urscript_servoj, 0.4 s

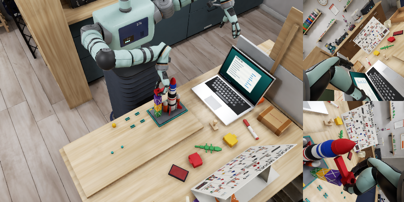R joints 106 37 -91 109 115 -122 127, 431 -77 250, -12 -45 -88, 99 -6 -10, 25, tips 13 18 105, 18 55 106, 4 55 105. L joints 83 95 -47 110 123 -101 71, 438 341 439, 0 0 -100, -100 0 0, 81, tips 13 10 103, 18 -89 104, 3 -90 105. Torso joints 352. Base. Camera 1097 -550 1254, -51 32 -80, 56 83 -2
servoj([1.8442, 0.6430, -1.5803, 1.9094, 2.0082, -2.1263, 2.2252]) # right
rq_move(177) # right
set_thumb([0.013, 0.018, 0.105]) # right
set_index([0.018, 0.055, 0.106]) # right
set_middle([0.004, 0.055, 0.105]) # right
servoj([1.4525, 1.6575, -0.8229, 1.9278, 2.1503, -1.7569, 1.2314]) # left
rq_move(0) # left
set_thumb([0.013, 0.010, 0.103]) # left
set_index([0.018, -0.089, 0.104]) # left
set_middle([0.003, -0.090, 0.105]) # left
set_torso([0.352])
set_base([0.000, 0.000, 0.0000])

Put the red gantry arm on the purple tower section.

servoj([1.8234, 0.6494, -1.5753, 1.9390, 1.9514, -2.1137, 2.2222]) # right
rq_move(225) # right
set_thumb([0.015, 0.039, 0.099]) # right
set_index([0.017, 0.042, 0.101]) # right
set_middle([0.004, 0.047, 0.102]) # right
servoj([1.4515, 1.6581, -0.8229, 1.9271, 2.1500, -1.7556, 1.2294]) # left
set_base([0.000, 0.000, 0.0001])
